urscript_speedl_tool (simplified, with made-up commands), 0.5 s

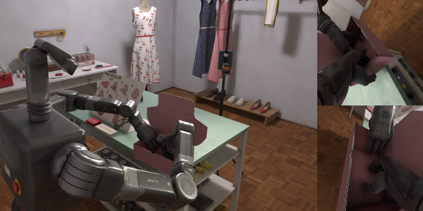R 46 698 1069, 1 100 0, -43 1 90, 47, tips 15 16 124, 21 77 125, 4 79 125, -13 78 121, -27 80 110. L -58 685 1155, 9 93 37, -76 -17 63, 32, tips 16 -25 124, 20 -74 125, 4 -71 125, -12 -69 122, -27 -71 109. Base. Camera 1516, 0 37 93, 100 0 0

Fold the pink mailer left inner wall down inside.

right: speedl(in_tool([0.000, 0.000, 0.000, 0.00, 0.00, 0.00]), a=5)
right: rq_move(127)
right: set_thumb([0.000, 0.000, 0.000])
right: set_index([0.000, 0.002, 0.000])
right: set_middle([-0.002, -0.002, 0.000])
right: set_ring([0.000, 0.000, 0.000])
right: set_little([0.000, 0.000, 0.000])
left: speedl(in_tool([0.001, 0.002, -0.001, 0.13, -0.01, -0.05]), a=5)
left: rq_move(224)
left: set_thumb([0.000, -0.009, -0.001])
left: set_index([0.002, 0.005, -0.002])
left: set_middle([0.000, 0.005, -0.002])
left: set_ring([0.000, 0.006, 0.000])
left: set_little([0.000, 0.005, 0.000])
set_base([0.000, 0.000, 0.000])
